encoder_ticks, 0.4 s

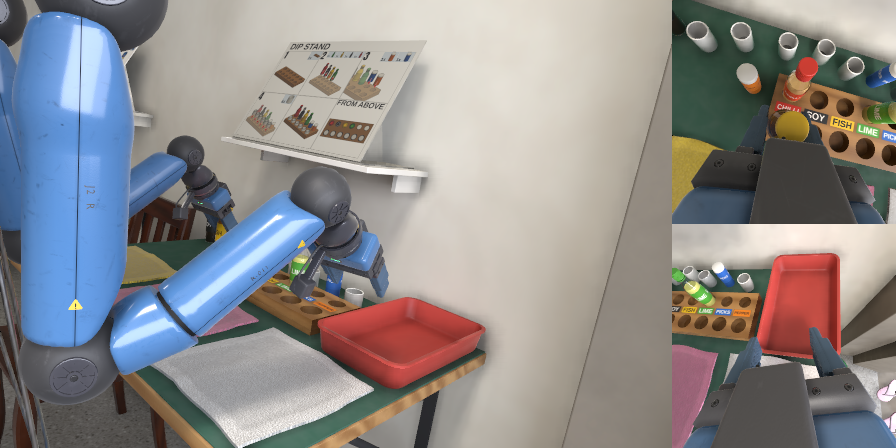R joints 20 -7 139 26 -88 -25, 484 -256 159, 74 20 -64, 26 -97 0, 70. L joints -2 6 122 -5 -91 6, 565 216 116, 61 6 -79, 9 -100 -1, 42. Torso joints 637. Base. Camera -108 -700 384, 74 64 -19, 67 -73 15
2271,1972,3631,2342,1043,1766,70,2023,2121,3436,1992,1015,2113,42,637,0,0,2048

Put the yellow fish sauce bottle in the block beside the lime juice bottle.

2271,1971,3631,2342,1043,1766,70,1914,2133,3419,1950,1013,2170,38,637,0,0,2048
